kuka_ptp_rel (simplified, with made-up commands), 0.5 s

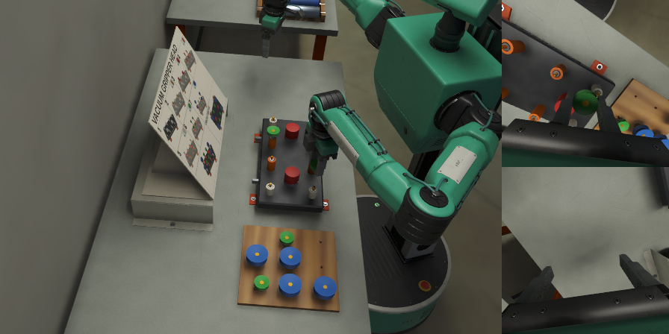R joints 124 83 -108 128 -77 100 -97, 402 -402 170, 0 0 -100, 61 79 0, 110. L joints 102 40 -93 125 100 -89 85, 441 129 130, 0 1 -100, -1 100 1, 36. Torso joints 581. Base. Camera 945 1016 1151, -23 -65 -72, -96 28 5

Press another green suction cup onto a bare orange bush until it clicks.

R: PTP_REL {A1 0.04, A2 -0.07, A3 0.03, A4 0.07, A5 0.05, A6 0.02, A7 0.13}
R: GRIP(110.0)
L: PTP_REL {A1 0.42, A2 -8.10, A3 -0.08, A4 -0.84, A5 0.47, A6 1.63, A7 7.07}
L: GRIP(28.4)
